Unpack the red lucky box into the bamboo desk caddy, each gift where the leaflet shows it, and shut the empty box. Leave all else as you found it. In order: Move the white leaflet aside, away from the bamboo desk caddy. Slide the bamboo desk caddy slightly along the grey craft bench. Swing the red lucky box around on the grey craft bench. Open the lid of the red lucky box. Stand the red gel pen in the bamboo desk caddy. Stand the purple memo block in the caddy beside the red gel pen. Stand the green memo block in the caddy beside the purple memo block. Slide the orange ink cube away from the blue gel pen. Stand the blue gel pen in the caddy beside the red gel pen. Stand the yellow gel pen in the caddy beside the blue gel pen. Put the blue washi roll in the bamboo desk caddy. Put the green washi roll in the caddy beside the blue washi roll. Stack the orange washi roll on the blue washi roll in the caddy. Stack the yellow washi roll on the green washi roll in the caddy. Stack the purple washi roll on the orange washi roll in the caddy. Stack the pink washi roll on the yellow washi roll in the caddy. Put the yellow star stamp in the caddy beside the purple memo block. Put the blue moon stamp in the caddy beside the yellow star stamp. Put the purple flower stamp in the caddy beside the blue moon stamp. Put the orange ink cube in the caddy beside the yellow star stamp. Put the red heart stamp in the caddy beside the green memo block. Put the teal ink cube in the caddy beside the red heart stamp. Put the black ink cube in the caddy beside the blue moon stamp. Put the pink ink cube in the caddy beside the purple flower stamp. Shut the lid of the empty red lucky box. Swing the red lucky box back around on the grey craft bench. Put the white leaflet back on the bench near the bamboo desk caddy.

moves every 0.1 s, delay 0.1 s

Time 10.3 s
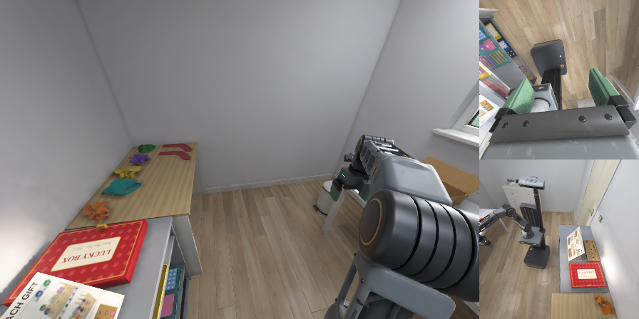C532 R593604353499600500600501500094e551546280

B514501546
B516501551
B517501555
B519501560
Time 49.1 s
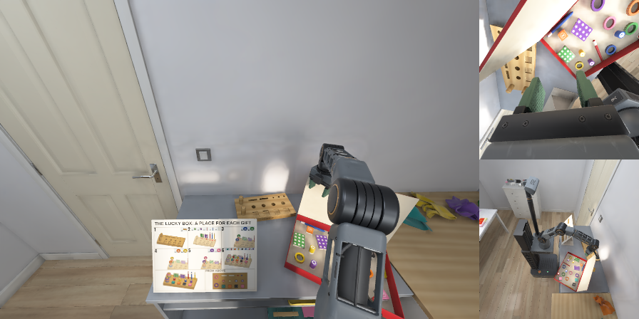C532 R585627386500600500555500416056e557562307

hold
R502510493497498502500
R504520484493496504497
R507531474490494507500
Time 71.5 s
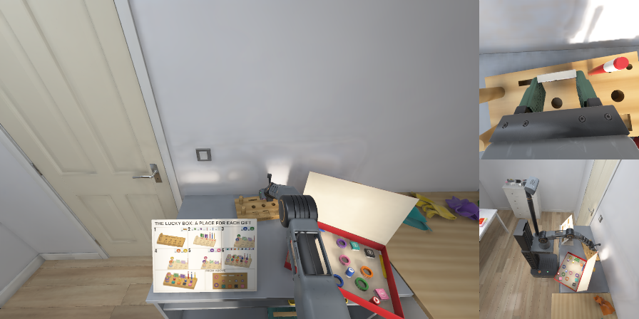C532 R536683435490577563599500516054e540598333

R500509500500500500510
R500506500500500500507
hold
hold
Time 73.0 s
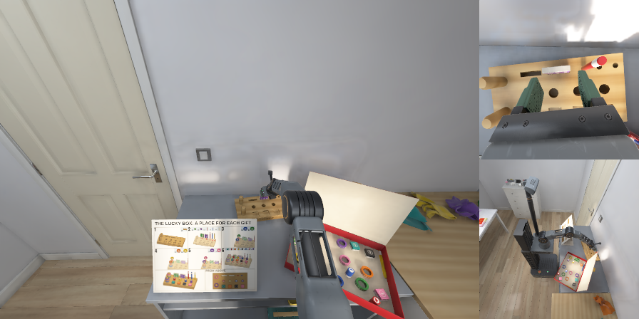C532 R540674429489582556596494527061e543585328

R527501453486480488500
R530504449485479488500
R531505447486479489500
R531507446486478490500
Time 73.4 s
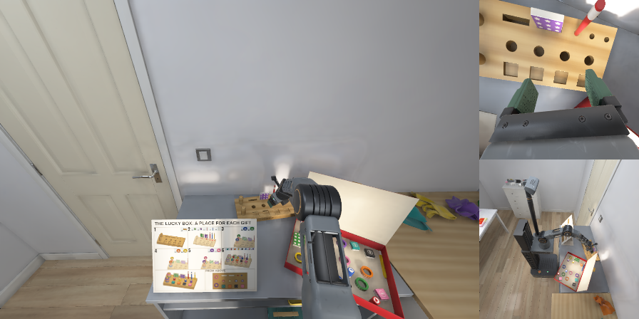C532 R550673411491592539585487552086e547578323

R531508446486478491500
R530510447486478491500
R529513449486478492500
R526517454486479493500
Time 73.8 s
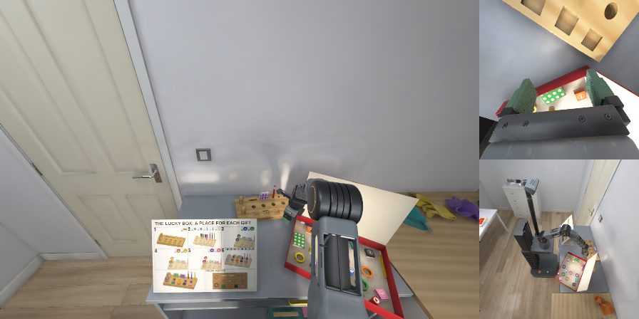C532 R563676388494598518562489578086e552571317

R521520461488481495500
R514521474492487497500
R507519486496493498500
R502511495
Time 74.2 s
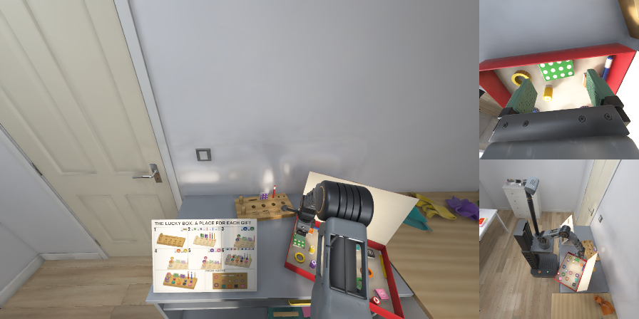C532 R572684372499600502538499592086e557571317

R500504499
R500501500499500500500
R500500500
hold
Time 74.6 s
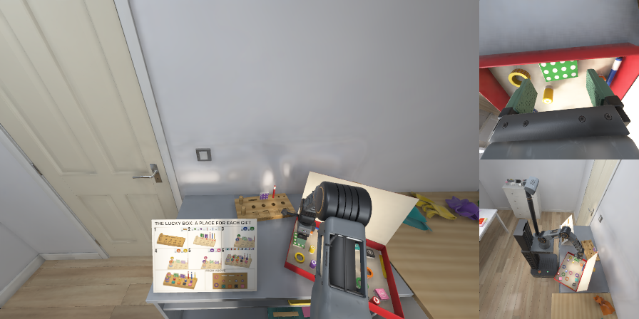C532 R573687371500600500536500593086e557573318

R500501500
R501509500500499500500
R502517500500498500500
R502523500
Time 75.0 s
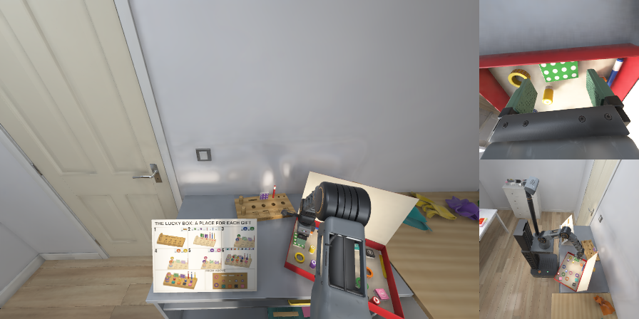C532 R573689371500600499535500594086e557574319

R500524500
R500520500
R500514500
hold
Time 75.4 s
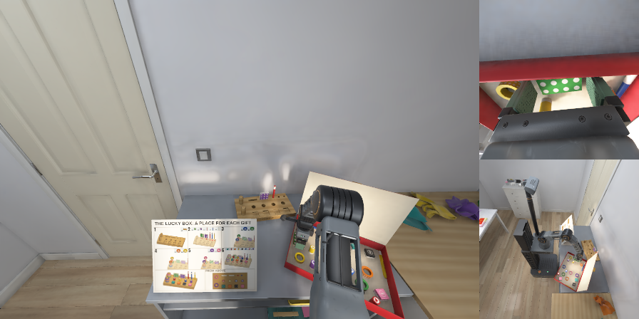C532 R573699371500600499534501594086e559581323

R500502499
hold
R500500500500500501495
hold
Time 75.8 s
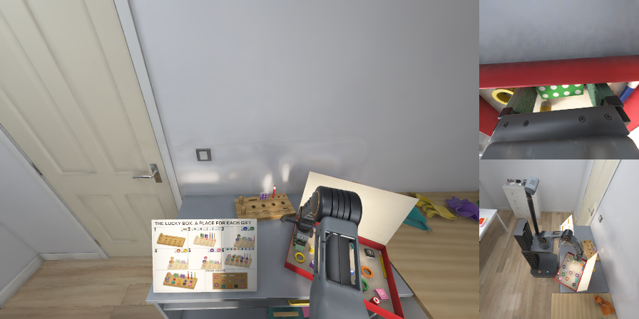C532 R573700371500600500534500594086e559581323

R500500500500500500500
R500500500500500500495
hold
R500500500500500500495
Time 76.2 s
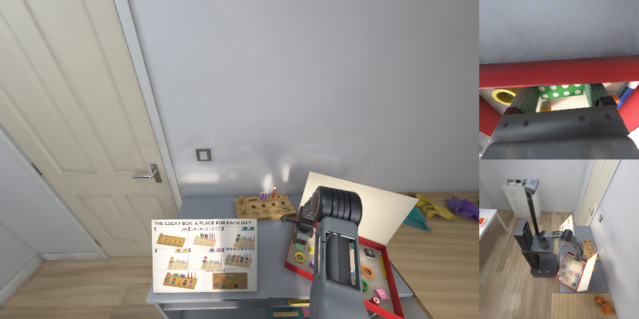C532 R573700371499600500534501594076e559581323

hold
hold
R500500500500500500495
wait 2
R501497500500502500504
R501495500500504500500
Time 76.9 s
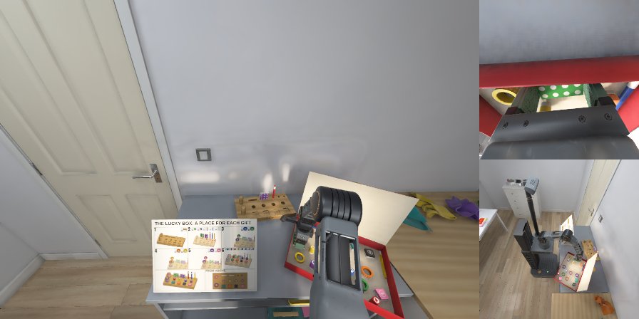C532 R573699371499600499535501594074e559581323

R503496499500508500500
R504499499500512500500
R505500500500513500500
R505500500500513500500
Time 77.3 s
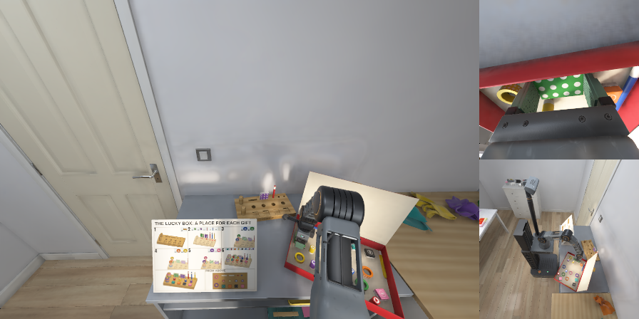C532 R575698371499600500549501587074e560581322

R504500500500513500500
R504500499500514500500
R505500499500514500500
R505500500500513500500
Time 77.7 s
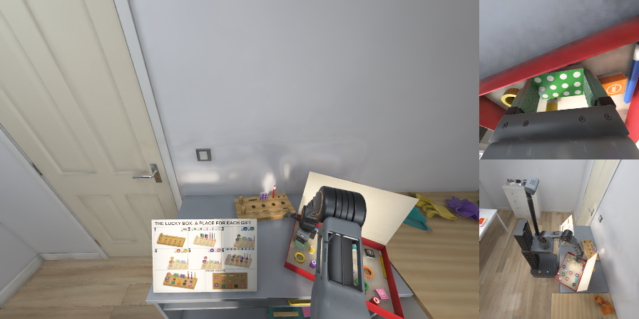C532 R577699370499600500564501577074e561581322

R505500500500513500500
R505500499500514499500
R505500499500514500500
R504500500500513500500
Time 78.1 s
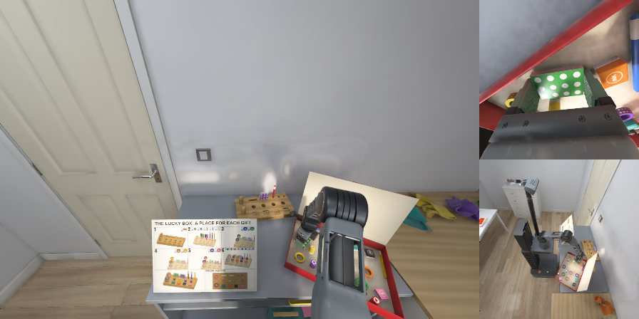C532 R579699370500600500578500562074e562581322

R504500500500513500500
R504499500500513500500
R505499500500514500500
R505500500500514500500
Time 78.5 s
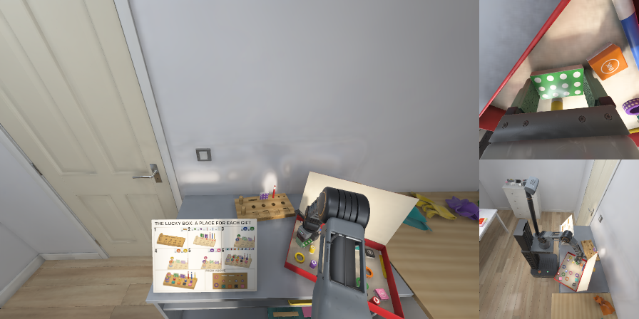C532 R581698370500600500589501545074e563581322

R505500499500513500500
R504500499500513500500
R504500499500513500500
R505500499500514500500
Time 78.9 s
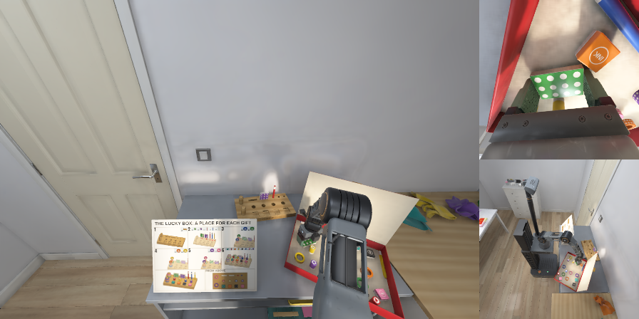C532 R583699370500600500597500524074e564582321

R505500500500514500500
R504500500500513500500
R504500500500513500500
R505499499500514500500
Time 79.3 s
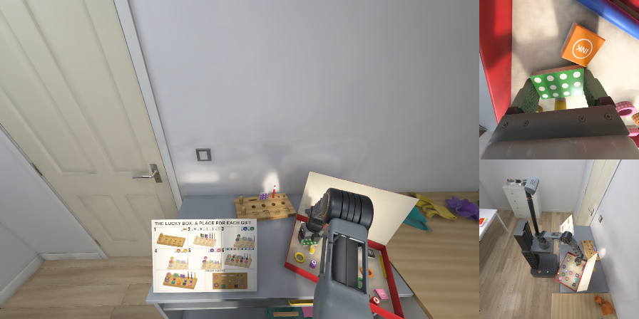C532 R585699370500600500600500506074e565582321

R505499499500514500500
R505500500500513500500
R505500500500513500500
R505500500500513500500
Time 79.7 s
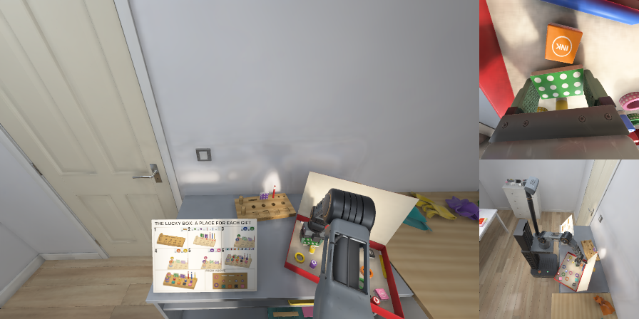C532 R587699370500600500599500483074e566582321

R504500499500513500500
R504501499500513500500
R503503500500510500500
R502504500500505500510
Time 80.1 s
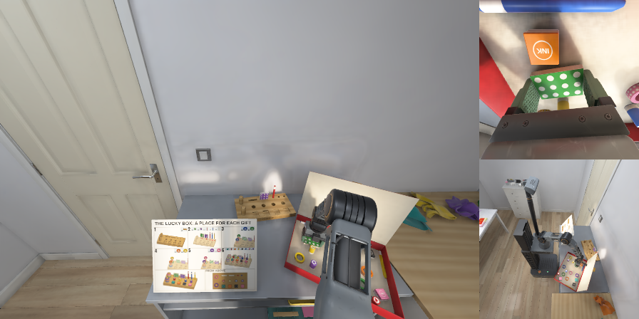C532 R589699369500600500594500467074e567583321

R500503500500502500508
R500501500
hold
hold
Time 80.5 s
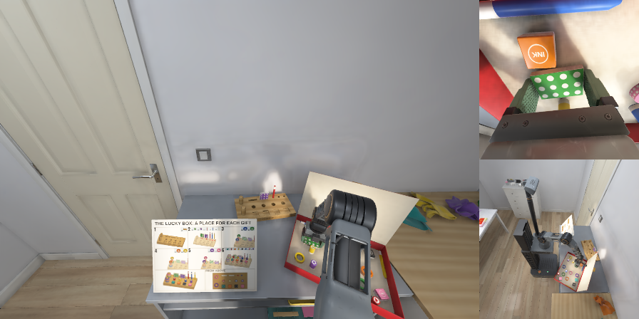C532 R589700370500600500593500464082e568584321

hold
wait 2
R500490500
R500480500
R500470499
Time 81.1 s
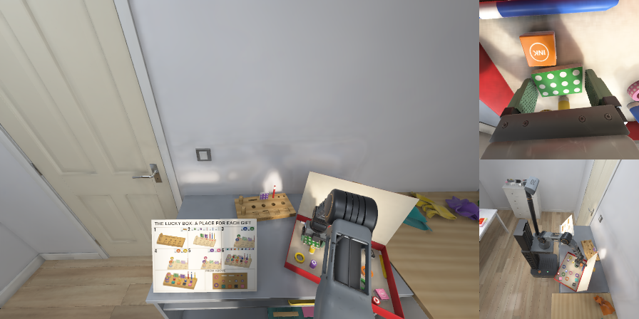C532 R589696370500600500593500464082e567581320

R500465499500501500500
R501472500499506502500
R501484499497512506500
R501493498495518509500
